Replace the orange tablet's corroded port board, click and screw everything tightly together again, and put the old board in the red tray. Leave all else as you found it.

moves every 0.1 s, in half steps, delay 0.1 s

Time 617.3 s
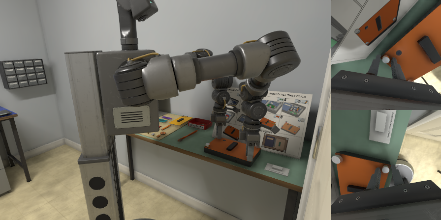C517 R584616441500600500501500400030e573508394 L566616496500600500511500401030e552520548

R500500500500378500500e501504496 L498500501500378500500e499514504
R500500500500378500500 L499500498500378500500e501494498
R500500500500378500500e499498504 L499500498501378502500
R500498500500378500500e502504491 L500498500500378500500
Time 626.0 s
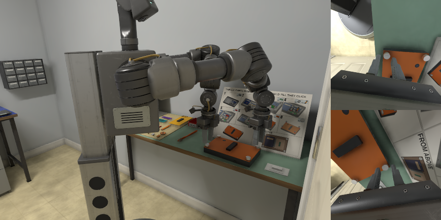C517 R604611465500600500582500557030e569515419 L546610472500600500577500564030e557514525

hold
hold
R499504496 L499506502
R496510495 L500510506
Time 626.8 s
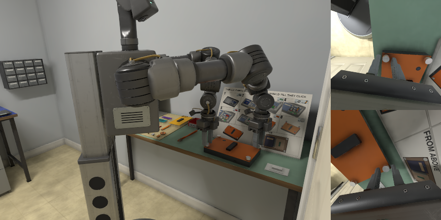C517 R603615464500600500582500557030e569517419 L546615472500600500577500564030e557518525

L498508501
hold
hold
R500500500500508500500 L500500500500508500500
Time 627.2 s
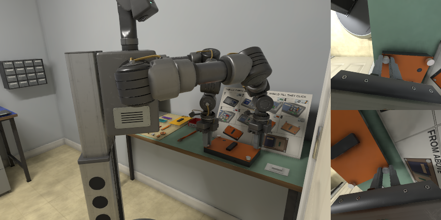C517 R603616464500600500582500557018e569518419 L546616472500600500577500564018e557518525

R500500500500550500500 L500500500500550500500
R500500500500594500500 L500500500500594500500e499486490
R500500500502616499500 L500500500500616500500
R500498500502622499500 L500500500500622500500
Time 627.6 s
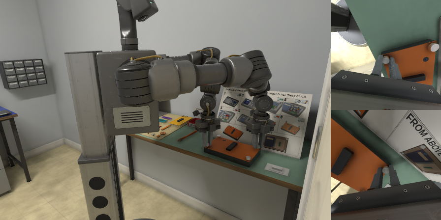C517 R603616464500600500600500503018e570522418 L546616472500600500599500512018e557516524

R500498500500622500500 L500500500500622500500
R500498500500622500500 L500500500500622500500e499484490
R500498500500622500500e500508500 L500500500499622498500
R500498500502624499500e503498495 L500500500499622498500
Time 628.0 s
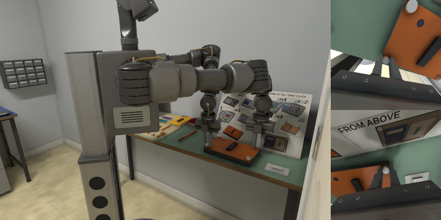C517 R603616464500600500565500424018e570526417 L546616472500600500572500431018e557513523

R500498500500622500500e500498500 L498500501499622498500
R500498500500622500500e500502500 L498500501500624500500
R500498500500620500500e501496502 L498500501500622500500
R500498500500622500500e500496500 L498500501500622500500
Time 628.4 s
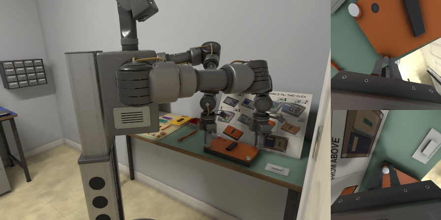C517 R603616464500600500481500402018e570526417 L546616472500600500491500400018e557510521

R500498500500624500500e500496500 L498500501500622500500
R500498500500622500500 L498500501500622500500
R500498500500622500500e499502498 L498500501500624500500
R500498500500620500500e500492500 L498500501500620500500
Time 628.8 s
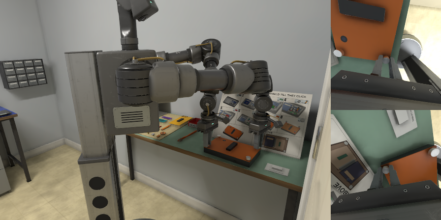C517 R603616464500600500412500453018e570527417 L546616472500600500416500445018e556507518

R500498500500624500500e498492501 L498500501500622500500e497482488
R500498500500622500500e499498498 L498500501500622500500
R500498500500622500500e499502498 L500500500500624500500
R500498500500622500500e502502501 L500500500500622500500
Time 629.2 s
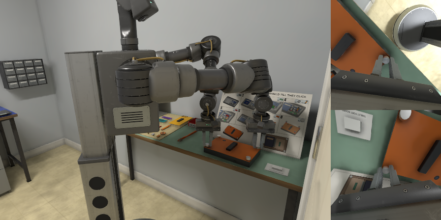C517 R603616464500600500409500540018e570526417 L546616472500600500405500532018e556503516

R500498500500622500500e500500500 L500500500500620500500e500500500
R500498500500616500512e500498500 L500500500500614500512
R500498500500572500500 L500500500500572500500e502504506
hold
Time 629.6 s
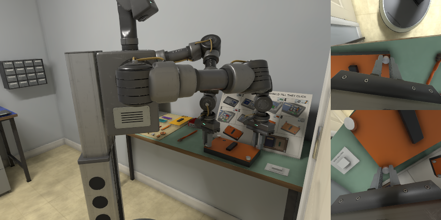C517 R603616464500600500461500592021e570527417 L546616472500600500452500588022e556503515

R500498500500504500500 L500500500500504500500
R498500501500492500500 L500500500500492500500
R498500501500450500500 L500500500500450500500
R500500500500404500500 L500498500500404500500
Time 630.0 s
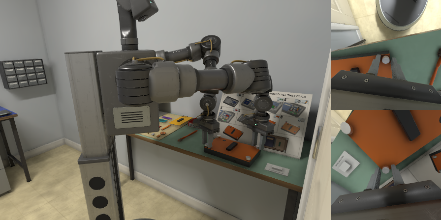C517 R603616464500600500450500587030e570526417 L546616472500600500441500581030e556504516

R500500500500382500500 L498498501500382500500e502512514
R500500500500380500500e494468508 L500500500500380500500
R498500501500378500500 L500500500500378500500
R500498500499378498500 L500500500500378500500
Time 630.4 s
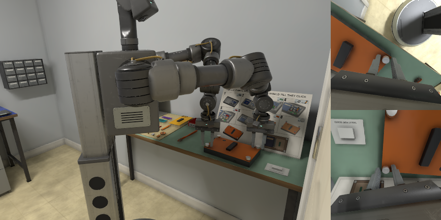C517 R603616464500600500401500516030e569520418 L546616472500600500400500507030e556507519

R499500498500378500500e499492502 L500500500500378500500e501514510
R500498500500378500500e501502498 L500500500500378500500
R500500500500378500500e501506498 L500500500500378500500
R500500500500378500500e502504499 L499500498500378500500
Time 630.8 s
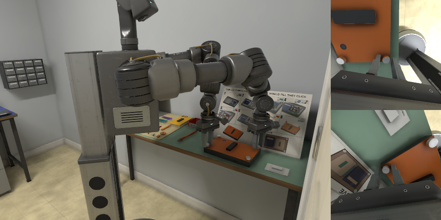C517 R603616464500600500425500433030e569519419 L546616472500600499432499427030e557511521

R500500500500378500500 L498500501502378499500
R500500500499378498500e497496503 L500500500500378500500
R498500501499378498500e501502498 L500500500500378500500
R498500501500378500500e501504498 L500500500500378500500
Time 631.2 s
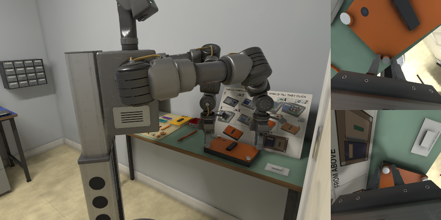C517 R603616464500600500505500400030e569519419 L546616472500600499515499401030e557514523

R499500498500378500500e499500498 L500500500501378502500
R500500500500378500500e502496499 L499500498500378500500
R500500500500380500500e500500500 L498500501500380500500
R500498500500378500500e498502501 L498500501500378500500
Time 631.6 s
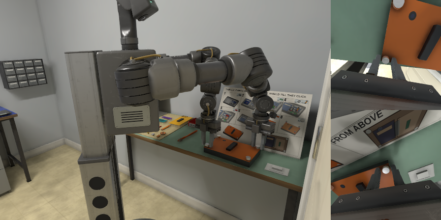C517 R603616464500600500582500443030e569518419 L546616472500600499587500451030e557517525

R500498500500380500500e498502501 L500500500500378500500
R500500500500378500500e502498499 L500500500501378502500
R500500500500378500500e502500499 L500500500501380502500
R500500500500386500470e500502500 L499500498500386500470
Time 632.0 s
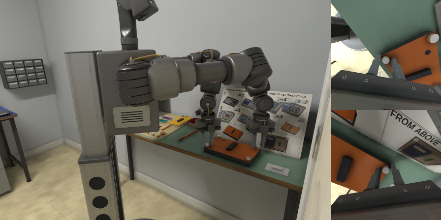C517 R603616464500600500596500527030e569518419 L546616472500600500593500536030e557520526

R500500500500428500500 L500500500500426500500
R499500498500472500500 L500500500500472500500
hold
hold
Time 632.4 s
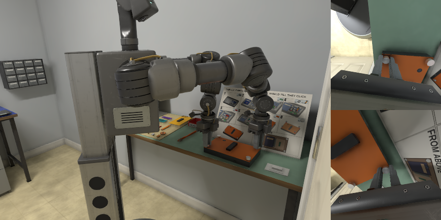C517 R603616464500600500582500557018e569518419 L546616472500600500576500565018e557522526

hold
R500498500500508500500 L500498500500508500500
R500498500500550500500 L500498500500550500500
R500498500500596500500 L500498500500596500500e500482492
R500498500500616500500 L500498500500616500500
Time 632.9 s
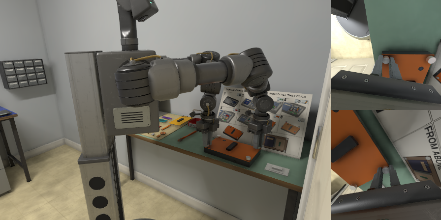C517 R603616464500600500594500535018e570521418 L546616472500600500590500544018e557520526

R500498500500620500500 L500498500500620500500
R500498500500620500500 L498498501500620500500
R498498501500622500500e498518494 L498498501499622498500e500482494
R498498501500622500500e500506500 L498498501499624498500
